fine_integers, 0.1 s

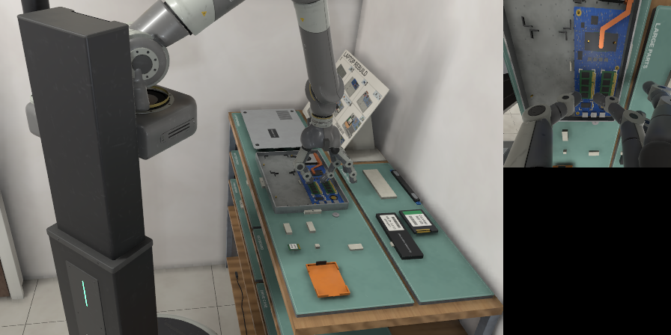R 489 -264 73, 2 -3 -100, 69 -72 4, 20, tips 0 -22 176, 30 102 170, 0 21 178, -30 102 170. Base. Camera -670 -773 837, 72 46 -51, 56 -83 5
48947,-26414,7337,28823,11499,122,1971,0,-2227,17565,3034,10226,17036,0,2075,17836,-3034,10186,17020,0,0,0

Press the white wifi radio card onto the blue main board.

45058,-27462,8438,27869,11104,1118,1998,0,-2253,17567,3034,11426,16336,0,2082,17830,-3034,11286,16420,2,-2,2
